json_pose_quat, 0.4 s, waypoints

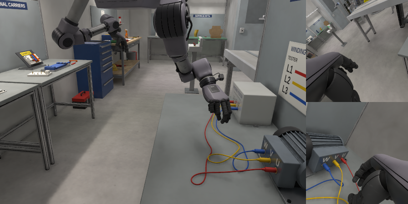R -48 -466 1013, -6 -20 -98, -70 -69 18, 25, tips 15 26 124, 22 67 125, 5 66 125, -11 40 66, -27 38 59. L 347 330 1164, 0 0 -100, -100 0 0, 96, tips 15 12 123, 26 -105 124, 5 -106 125, -16 -106 122, -40 -102 103. Base. Camera -858 -627 1371, 81 47 -35, 51 -86 1
{"right": {"position": [-0.048, -0.466, 1.013], "rotation": [0.105, 0.918, -0.381, 0.012], "gripper": 0.025, "thumb": [0.015, 0.026, 0.124], "index": [0.022, 0.067, 0.125], "middle": [0.005, 0.066, 0.125], "ring": [-0.011, 0.040, 0.066], "little": [-0.027, 0.038, 0.059]}, "left": {"position": [0.347, 0.330, 1.164], "rotation": [0.000, -0.707, 0.707, 0.000], "gripper": 0.096, "thumb": [0.015, 0.012, 0.123], "index": [0.026, -0.105, 0.124], "middle": [0.005, -0.106, 0.125], "ring": [-0.016, -0.106, 0.122], "little": [-0.040, -0.102, 0.103]}, "base": [0.000, 0.000, 0.000]}

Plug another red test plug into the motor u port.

{"right": {"position": [-0.047, -0.465, 1.013], "rotation": [0.105, 0.918, -0.381, 0.013], "thumb": [0.016, 0.026, 0.124], "index": [0.023, 0.066, 0.125], "little": [-0.027, 0.038, 0.060]}}
